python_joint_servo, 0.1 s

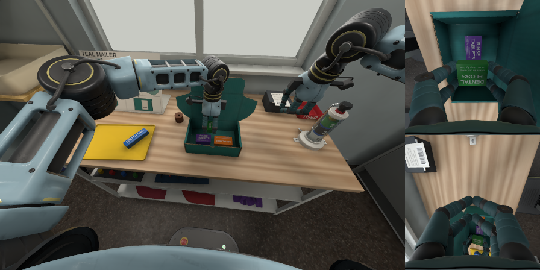R joints 122 56 -106 104 -81 86 47, 508 -244 230, 26 0 -97, -97 0 -26, 0, tips 19 -6 130, 19 7 130, -19 5 131, -19 -8 131. L joints 104 11 -106 74 -73 82 58, 515 13 117, -1 1 -100, 100 -2 -1, 47, tips 19 31 130, 19 -32 131, -19 -32 131, -19 32 131. Torso joints 606. Base. Head 6 50. Camera 130 6 521, 63 6 -77, 10 -100 0
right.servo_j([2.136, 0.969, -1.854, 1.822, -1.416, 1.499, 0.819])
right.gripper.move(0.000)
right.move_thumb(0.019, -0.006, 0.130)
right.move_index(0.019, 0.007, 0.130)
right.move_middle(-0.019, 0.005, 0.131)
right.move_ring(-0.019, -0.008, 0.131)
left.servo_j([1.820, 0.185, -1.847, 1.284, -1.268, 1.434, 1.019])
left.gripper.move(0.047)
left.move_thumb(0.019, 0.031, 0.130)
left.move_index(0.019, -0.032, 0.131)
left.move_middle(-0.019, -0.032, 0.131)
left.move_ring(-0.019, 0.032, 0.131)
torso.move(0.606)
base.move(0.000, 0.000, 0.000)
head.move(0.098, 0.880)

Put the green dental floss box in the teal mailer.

right.move_thumb(0.019, -0.005, 0.130)
right.move_index(0.019, 0.003, 0.129)
right.move_middle(-0.019, 0.002, 0.129)
right.move_ring(-0.019, -0.005, 0.129)
left.servo_j([1.773, -0.018, -1.835, 1.076, -1.267, 1.434, 1.040])
left.gripper.move(0.032)
left.move_thumb(0.019, 0.024, 0.130)
left.move_index(0.019, -0.019, 0.128)
left.move_middle(-0.019, -0.018, 0.128)
left.move_ring(-0.019, 0.019, 0.129)
